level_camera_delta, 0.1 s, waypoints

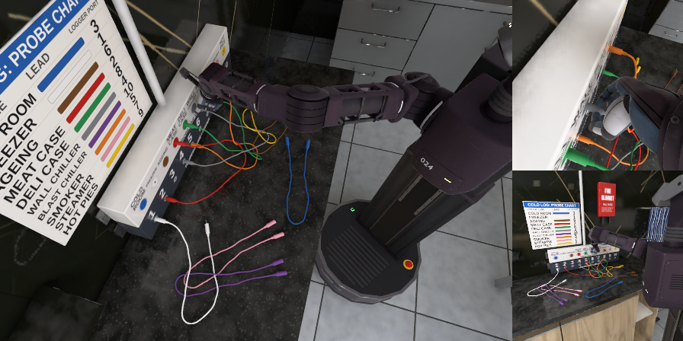R -200 745 644, -55 80 -21, 31 44 84, 3, tips 12 28 90, 16 49 92, 6 38 53, -9 36 47, -18 35 43. Base. Camera 903, -3 87 50, 100 3 0

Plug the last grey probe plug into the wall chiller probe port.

R499500500500499500506t500494500i499505499m500500500r501499501l500500500 B500500500
